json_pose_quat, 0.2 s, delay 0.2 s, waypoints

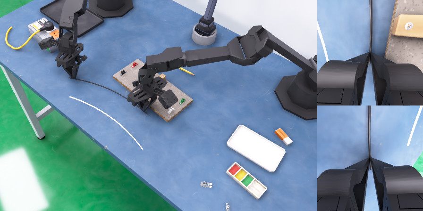R 501 -280 13, 25 12 -96, 89 36 28, 3. L 467 29 13, 16 -3 -99, -98 15 -16, 2. Camera 998 430 911, -51 -33 -80, -57 82 3
{"right": {"position": [0.501, -0.280, 0.013], "rotation": [0.073, 0.552, 0.821, 0.121], "gripper": 0.003}, "left": {"position": [0.467, 0.029, 0.013], "rotation": [0.050, -0.650, 0.756, -0.061], "gripper": 0.002}}

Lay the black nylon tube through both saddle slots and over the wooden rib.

{"right": {"position": [0.496, -0.276, 0.031], "rotation": [0.082, 0.550, 0.822, 0.124], "gripper": 0.000}, "left": {"position": [0.462, 0.033, 0.025], "rotation": [0.049, -0.651, 0.754, -0.063], "gripper": 0.000}}
